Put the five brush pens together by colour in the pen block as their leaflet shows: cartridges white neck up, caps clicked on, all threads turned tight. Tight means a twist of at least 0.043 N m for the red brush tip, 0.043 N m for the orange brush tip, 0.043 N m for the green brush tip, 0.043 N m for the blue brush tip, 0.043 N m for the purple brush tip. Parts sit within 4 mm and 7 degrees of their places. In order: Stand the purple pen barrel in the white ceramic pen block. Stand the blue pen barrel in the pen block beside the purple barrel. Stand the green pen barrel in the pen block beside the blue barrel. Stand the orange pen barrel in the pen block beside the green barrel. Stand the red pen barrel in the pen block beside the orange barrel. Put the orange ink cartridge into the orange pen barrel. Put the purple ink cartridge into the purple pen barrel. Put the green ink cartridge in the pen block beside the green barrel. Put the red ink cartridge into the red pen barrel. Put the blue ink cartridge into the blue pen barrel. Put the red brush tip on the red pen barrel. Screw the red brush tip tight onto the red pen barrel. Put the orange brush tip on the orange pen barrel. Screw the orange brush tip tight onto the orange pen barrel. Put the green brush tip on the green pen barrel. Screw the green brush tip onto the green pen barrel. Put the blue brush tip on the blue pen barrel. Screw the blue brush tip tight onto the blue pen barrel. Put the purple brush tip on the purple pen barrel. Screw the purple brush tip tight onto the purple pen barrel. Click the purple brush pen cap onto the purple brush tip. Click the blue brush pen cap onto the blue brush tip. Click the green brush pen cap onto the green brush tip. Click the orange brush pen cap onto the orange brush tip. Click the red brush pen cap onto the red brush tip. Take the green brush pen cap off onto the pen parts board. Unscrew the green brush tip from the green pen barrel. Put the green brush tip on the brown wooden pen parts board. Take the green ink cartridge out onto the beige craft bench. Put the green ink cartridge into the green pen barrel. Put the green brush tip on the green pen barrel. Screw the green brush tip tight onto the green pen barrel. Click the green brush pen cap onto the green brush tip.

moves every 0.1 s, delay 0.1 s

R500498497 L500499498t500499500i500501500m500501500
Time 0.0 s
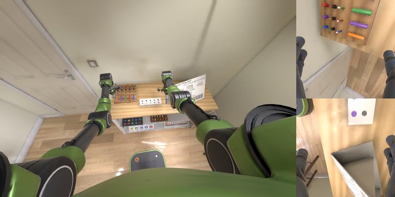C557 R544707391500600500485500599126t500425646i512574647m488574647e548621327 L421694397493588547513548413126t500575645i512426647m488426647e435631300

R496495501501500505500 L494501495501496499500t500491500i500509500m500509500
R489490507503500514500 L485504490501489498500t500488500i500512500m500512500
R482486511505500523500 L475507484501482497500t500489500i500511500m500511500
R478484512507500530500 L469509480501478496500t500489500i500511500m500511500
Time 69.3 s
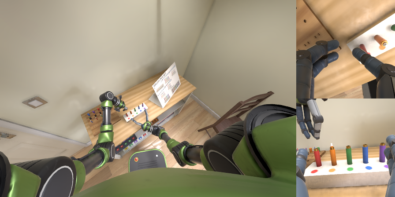C557 R481710342443474578580500559126t500425646i512574647m488574647e550656262 L439702352490599509599510495022t500520645i512481647m488481647e441653263

L436508502498475498500
L438510501498477499500
L440511501499480499500
L446511501499486500500
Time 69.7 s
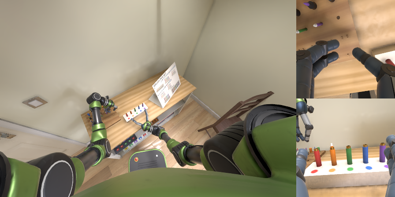C557 R481710342443474578580500559126t500425646i512574647m488574647e551656262 L415705353492600504597507525022t500520645i512481647m488481647e435651266

L454513501499490500500
L468516500
L482519500
L493514499
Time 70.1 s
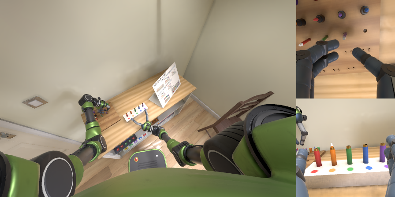C557 R481710342443474578580500559126t500425646i512574647m488574647e551656262 L401710354492600501593507536022t500520645i512481647m488481647e429649270

hold
hold
hold
hold
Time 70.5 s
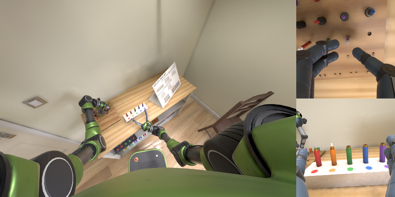C557 R481710342443474578580500559126t500425646i512574647m488574647e551656262 L399714354492600502593507536022t500520645i512481647m488481647e428649271

hold
hold
L501499500
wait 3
L501507499
L501515500
L501518500
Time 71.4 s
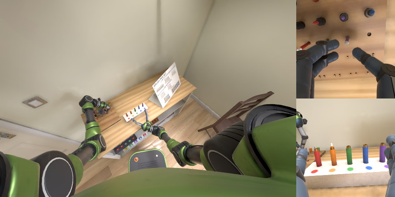C557 R481710342443474578580500559126t500425646i512574647m488574647e551656262 L399715354492600502593507536022t500520645i512481647m488481647e428649271

L501514500t500496500i500505500m500504500
L501508499t500495500i500506500m500505500
Lt500495500i500506500m500505500
Lt500495500i500506500m500505500
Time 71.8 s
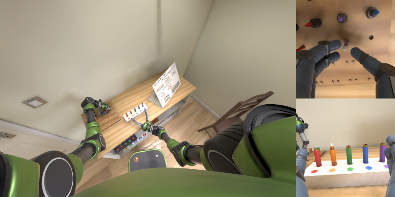C557 R481710342443474578580500559126t500425646i512574647m488574647e551656262 L399720354492600502593507536014t500516645i512485647m488484647e427648272

Lt500495500i500506500m500505500
Lt500495500i500506500m500505500
Lt500495500i500506499m500505500
Lt500495500i500505499m500505500
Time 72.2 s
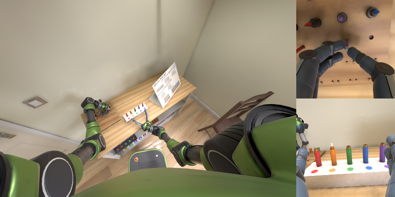C557 R481710342443474578580500559126t500425646i512574647m488574647e551656262 L399720354491600502593507536003t500511646i512491647m488490647e427648272

Lt500501500i500501499m500505500
Lt500496498i500505498m500503499
Lt500491495i500509496m500505497
Lt500486494i500512495m500507496
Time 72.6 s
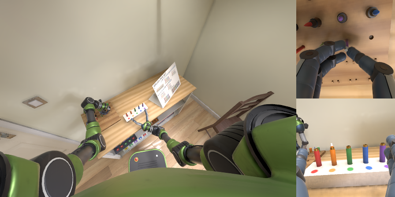C557 R481710342443474578580500559126t500425646i512574647m488574647e551656262 L399720354492600502593507536000t500510645i512492647m488495646e427648272

L501498499t500488495
L501492499i500513494
L501484499t500491496i500514494
L504474500
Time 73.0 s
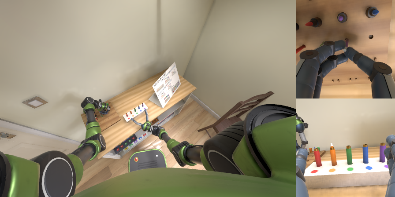C557 R481710342443474578580500559126t500425646i512574647m488574647e551656262 L399719354491600502593507536000t500507644i512492647m488498644e427648271

L510469501500501500500
L524468504500504500500
L538471507500508500500
L551475510500513500500
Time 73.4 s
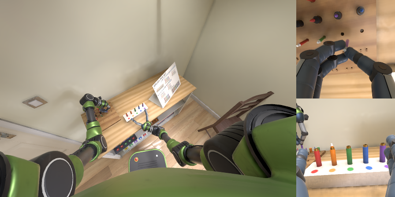C557 R481710342443474578580500559126t500425646i512574647m488574647e551656262 L404708355491600502594507533000t500507644i512492647m488498644e429649270

L558479511500517501500
L562483512501521501500
L563485512501524500500
L563487512501526500500
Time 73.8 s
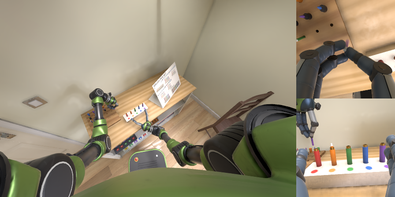C557 R481710342443474578580500559126t500425646i512574647m488574647e551656262 L422702359491599504598509515000t500507644i512492647m488498644e435650271

L563488512501527500500
L564489512501527500500
L564489512501527500500
L564490512500526500500
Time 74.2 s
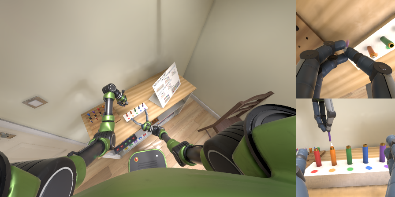C557 R481710342443474578580500559126t500425646i512574647m488574647e551656262 L448697364492599509597509478000t500507644i512492647m488498644e441648276

L563491512500525500500
L560492512501522500500
L557495511501519500500
L549499509501515500500
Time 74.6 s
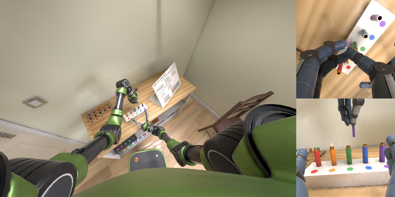C557 R481710342443474578580500559126t500425646i512574647m488574647e550656261 L471694369494599511586511450000t500507644i512492647m488498644e449644284

L541503507500511499500
L531507505500507499500
L522509504500505499500i500515493
L513506502
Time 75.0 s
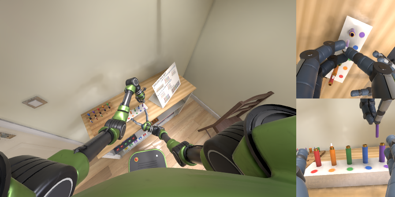C557 R481710342443474578580500559126t500425646i512574647m488574647e550656261 L485696372496599512578510439000t500507644i512492647m488498644e455639291

L505502500501501500500
hold
hold
hold
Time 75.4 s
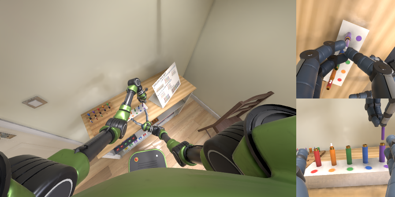C557 R481710342443474578580500559126t500425646i512574647m488574647e550656261 L487697372496599512577511438000t500507644i512492647m488498644e457638292

hold
hold
L499500499
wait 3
L499501499
L499503499
L499504499
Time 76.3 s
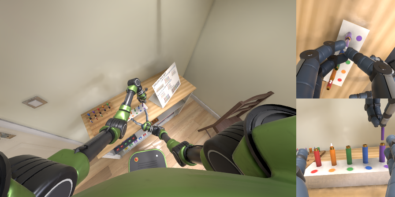C557 R481710342443474578580500559126t500425646i512574647m488574647e550656261 L487697372496599513577511438000t500507644i512492647m488498644e457638292

L500503499
L500503499
L500502498t500492496i500516492
L500502498
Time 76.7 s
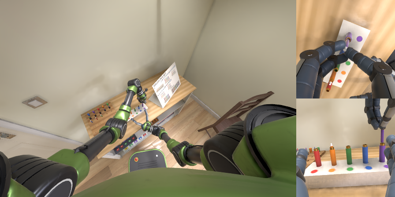C557 R481710342443474578580500559126t500425646i512574647m488574647e550656261 L487699372496599513577511438000t500507644i512492647m488498644e457638292

L500502499
hold
hold
hold
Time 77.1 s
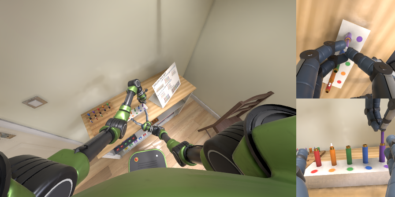C557 R481710342443474578580500559126t500425646i512574647m488574647e550656261 L487700372496599512577511438000t500507644i512492647m488498644e457638292

L500503498501500500500
L500508498
L500512497502500500500
L500514498502500501500
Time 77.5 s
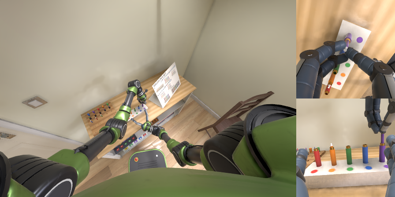C557 R481710342443474578580500559126t500425646i512574647m488574647e550656261 L487702372496599513577511438000t500507644i512492647m488498644e457639291

L500514498
L499513498501500500500
L499510499
L499507499t500494498i500512495m500502499
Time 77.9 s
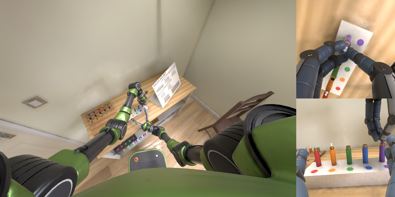C557 R481710342443474578580500559126t500425646i512574647m488574647e550656261 L487707372496599515577513438000t500507644i512492647m488498644e457639290

L500503499t500498499i500504498m500501499
Lt500501500i500499500m500499500
Lt500502500i500498500m500498500
Lt500503500i500497500m500496501
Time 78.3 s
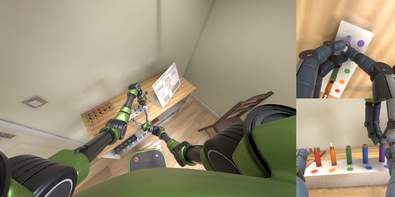C557 R481710342443474578580500559126t500425646i512574647m488574647e550656261 L487708372496599515577513438000t500509645i512490647m488498644e457639291

Lt500504499i500496499m500495500
Lt500510500i500492499m500488501
Lt500507501m500489502
Lt500505501m500491502
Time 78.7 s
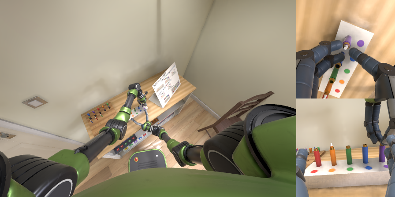C557 R481710342443474578580500559126t500425646i512574647m488574647e550656261 L487708372496599515577513438011t500516645i512485646m488490645e457639291

Lm500495501
L500498499t500502500m500496500
L499490498i500499500m500497500
L496482498
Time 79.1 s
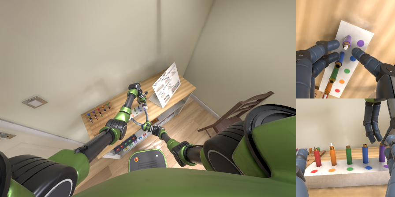C557 R481710342443474578580500559126t500425646i512574647m488574647e550656261 L487708372496599515577513438020t500519645i512482646m488482646e457639290

L484480495500497500500
L471482491500493500500
L456489487499487500500
L446494485499481499500
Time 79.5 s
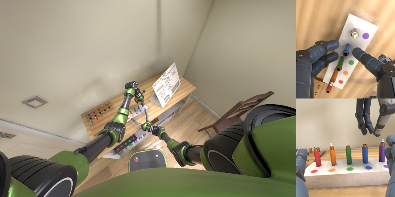C557 R481710342443474578580500559126t500425646i512574647m488574647e550656261 L480701370495599515581513442022t500520645i512481646m488481646e454642287

L439499484498475499500
L436502483498470499500
L436503482498467499500
L437504482499465499500
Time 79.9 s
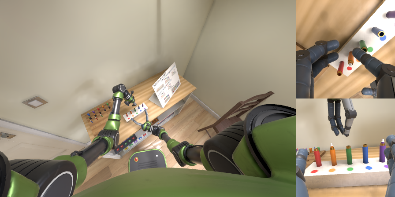C557 R481710342443474578580500559126t500425646i512574647m488574647e551656262 L461701365493599512593510466022t500520645i512481646m488481646e446647278

L437504483499464499500
L437505483498465499500
L437505483498467499500
L437506482499471499500
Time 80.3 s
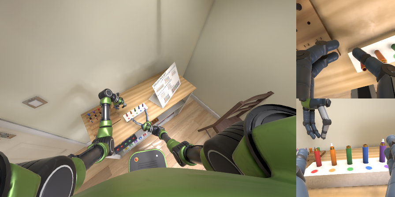C557 R481710342443474578580500559126t500425646i512574647m488574647e551656262 L435703359491600505599508515022t500520645i512481646m488481646e440651269

L437506483499476500500
L438506483499482500500
L439506483
L440507483500496501500
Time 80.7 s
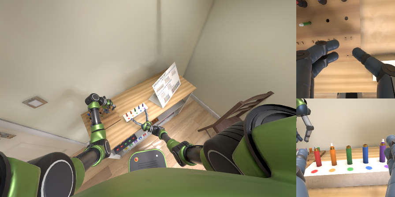C557 R481710342443474578580500559126t500425646i512574647m488574647e551656262 L412706353492600501590507542022t500520645i512481646m488481646e434652265

L445509484
L452510486
L466514490
L479517494
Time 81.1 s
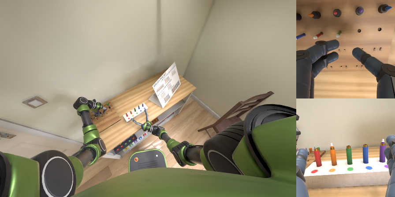C557 R481710342443474578580500559126t500425646i512574647m488574647e551656262 L392709347492600501590507544022t500520645i512481646m488481646e428650266

L491513497
L497506499
L500501499
hold
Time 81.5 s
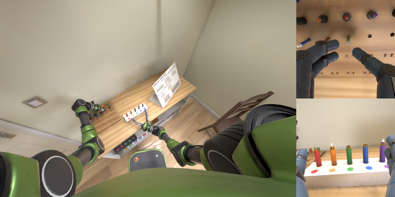C557 R481710342443474578580500559126t500425646i512574647m488574647e551656262 L388714347491600501590507544022t500520645i512481646m488481646e426649267

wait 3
L502499499
hold
hold
L501498500
hold
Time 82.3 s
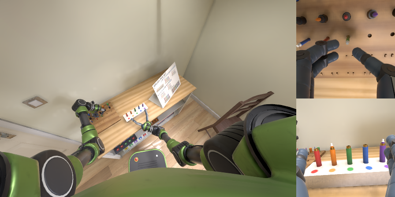C557 R481710342443474578580500559126t500425646i512574647m488574647e551656262 L389714346491600501590508544022t500520645i512481646m488481646e426650267

hold
L501507500
L502515500
L502518500
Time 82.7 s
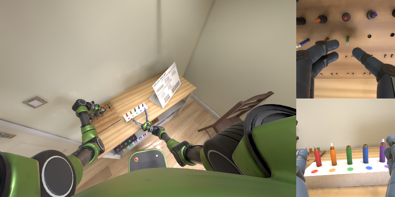C557 R481710342443474578580500559126t500425646i512574647m488574647e551656262 L389715347491600501590508543022t500520645i512481646m488481646e426649267

L501514499t500496500i500504500m500503500
L501508499m500504500
Lt500495500i500504500m500504500
L501500499t500495500i500505500m500504500
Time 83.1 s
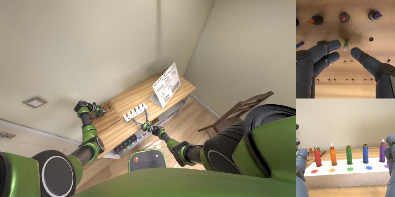C557 R481710342443474578580500559126t500425646i512574647m488574647e551656262 L389720347491600501590508543016t500517645i512484646m488484646e425649268

Lt500495500m500504500
Lt500495500i500505500m500504500
Lt500495500i500505500m500504500
Lt500495500i500505500m500504500
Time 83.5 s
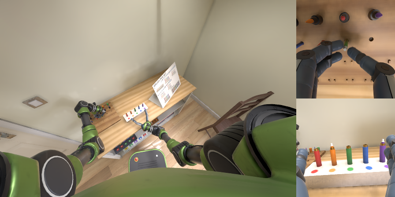C557 R481710342443474578580500559126t500425646i512574647m488574647e551656262 L389720347491600501590508543005t500511645i512489647m488488646e425649268

Lt500495500i500505500m500505500
Lt500501500i500500499m500505500
Li500500499m500505500
Lt500495498i500505498m500501499
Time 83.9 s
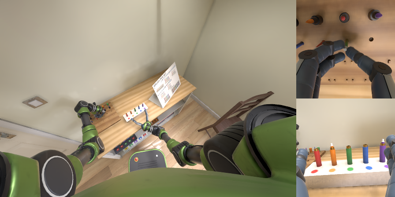C557 R481710342443474578580500559126t500425646i512574647m488574647e551656262 L389720347491600501590508544000t500509646i512490647m488493647e425649268

Lt500489496i500508498m500503498
Lt500485493i500511496m500506496
L501498499t500488494i500513495m500506497
L501491499t500490495i500514494
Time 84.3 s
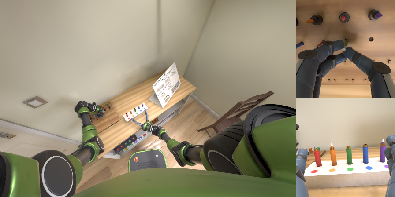C557 R481710342443474578580500559126t500425646i512574647m488574647e551656262 L389720347491600501590508544000t500505644i512490647m488496645e425649268

L501483499
L505474500t500491496
L511468501500501500500t500493497i500513495m500503499
L525467503500504500500
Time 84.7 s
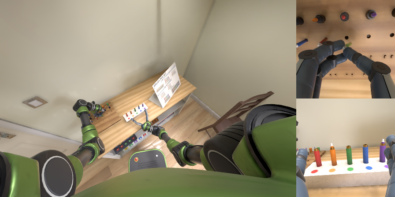C557 R481710342443474578580500559126t500425646i512574647m488574647e551656262 L390714347491600501590508543000t500505644i512490647m488497644e426650267

L539469505500509500500t500492496
L553474507500514500500t500491496i500514494m500505498
L561478508501518500500
L565482509501521500500
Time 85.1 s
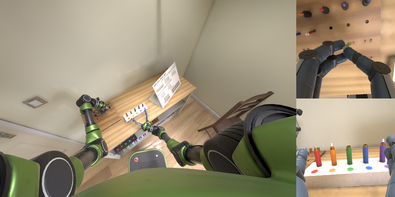C557 R481710342443474578580500559126t500425646i512574647m488574647e551656262 L404703349491600502594508532000t500505644i512490647m488497645e431651265

L566485508501523500500
L566486509500525501500
L566487509500526501500
L566488509501525500500
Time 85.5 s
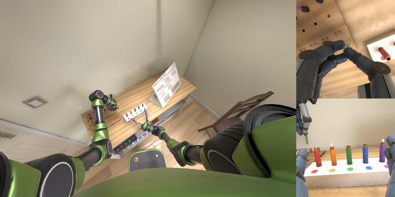C557 R481710342443474578580500559126t500425646i512574647m488574647e551656262 L428698353490599506600509503000t500505644i512491647m488497645e437652265

L565489509501524500500
L563491508501522500500
L560494508500519500500
L552498507500515500500
